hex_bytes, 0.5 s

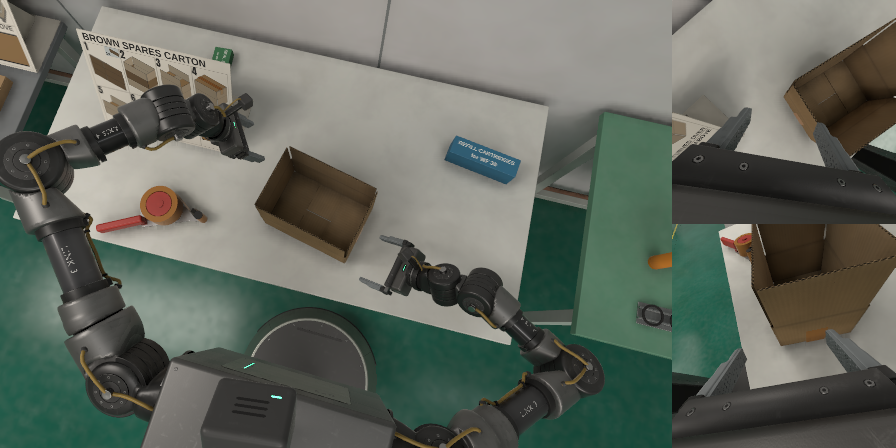R 98 1118 153, -70 62 36, 45 0 89, 110. L -204 1006 430, 40 91 13, 32 0 -95, 86. Base. Camera 1271, 0 98 22, 100 0 0

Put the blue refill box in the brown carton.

8008008008008008000078037F980180080080037D80080075C
